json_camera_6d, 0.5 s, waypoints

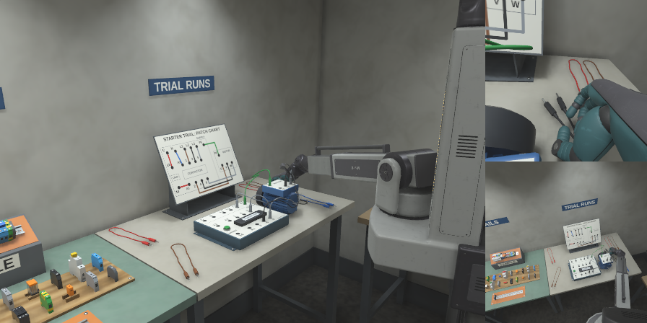R 141 159 1869, -43 90 5, -36 -23 90, 2, tips 18 33 104, 18 63 104, 6 36 87, -9 32 79, -18 32 70. Base. Camera 667, -1 -97 -26
{"arm": {"position": [0.141, 0.159, 1.869], "rotation": [-0.827, -0.369, -0.424, -0.362, -0.227, 0.904], "gripper": 0.002, "thumb": [0.018, 0.033, 0.104], "index": [0.018, 0.063, 0.104], "middle": [0.006, 0.036, 0.087], "ring": [-0.009, 0.032, 0.079], "little": [-0.018, 0.032, 0.070]}, "base": [0.000, 0.000, 0.000]}

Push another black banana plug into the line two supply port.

{"arm": {"position": [0.115, 0.173, 1.889], "rotation": [-0.826, -0.370, -0.424, -0.363, -0.226, 0.904], "gripper": 0.003, "thumb": [0.017, 0.032, 0.104], "index": [0.019, 0.063, 0.104], "middle": [0.006, 0.037, 0.086], "ring": [-0.009, 0.031, 0.077], "little": [-0.017, 0.032, 0.070]}, "base": [0.000, 0.000, 0.000]}
